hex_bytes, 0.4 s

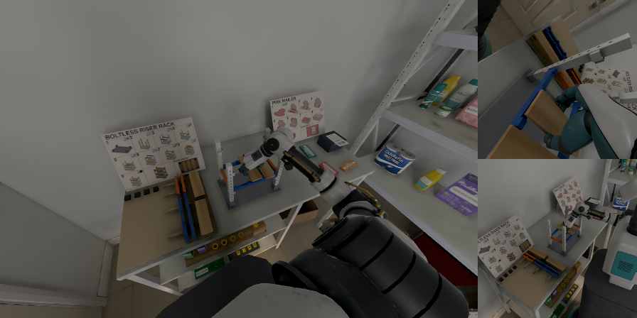R 55 559 479, -6 94 35, -92 9 -39, 45, tips 15 17 124, 23 77 125, 6 76 125, -10 43 56, -22 42 50. Base. Camera 712, 0 71 70, 100 0 0

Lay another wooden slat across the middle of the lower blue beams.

82981086B800800800B07800800800800800800800800800800800800800800800800800800
